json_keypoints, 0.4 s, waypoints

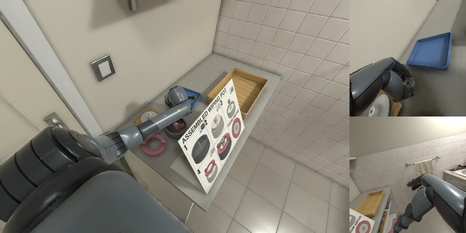R 485 -295 379, 45 65 -61, 88 -44 18, 96, tips 17 -13 122, 29 106 123, 6 107 125, -18 107 121. L 598 434 43, 0 0 -100, -55 -84 0, 23, tips 17 -28 123, 25 -69 125, 6 -66 124, -14 -43 57. Base. Head 38 49. Camera 112 48 695, 51 40 -76, 61 -79 0
{"right": {"points": [430.9, -373.0, 451.8, 434.2, -268.9, 368.6, 536.1, -320.2, 389.3], "thumb": [16.8, -12.6, 122.0], "index": [29.1, 106.0, 123.5], "middle": [5.6, 106.9, 124.6], "ring": [-18.0, 106.8, 121.1]}, "left": {"points": [597.7, 433.8, 162.6, 586.0, 415.9, 42.6, 609.5, 452.0, 42.7], "thumb": [16.9, -27.7, 123.3], "index": [25.5, -68.6, 124.6], "middle": [5.6, -65.9, 124.4], "ring": [-13.6, -43.2, 56.6]}, "base": [0.0, 0.0, 0.000], "head": [0.659, 0.862]}

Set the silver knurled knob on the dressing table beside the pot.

{"right": {"points": [430.6, -373.2, 451.8, 433.9, -269.1, 368.6, 535.9, -320.4, 389.4]}, "left": {"points": [597.0, 433.6, 136.1, 590.2, 421.9, 16.0, 605.7, 445.9, 16.2], "thumb": [17.9, -42.2, 119.2], "index": [24.5, -60.6, 122.5], "middle": [5.6, -57.9, 121.4], "ring": [-13.5, -42.8, 56.7]}, "base": [0.0, 0.1, 0.000]}
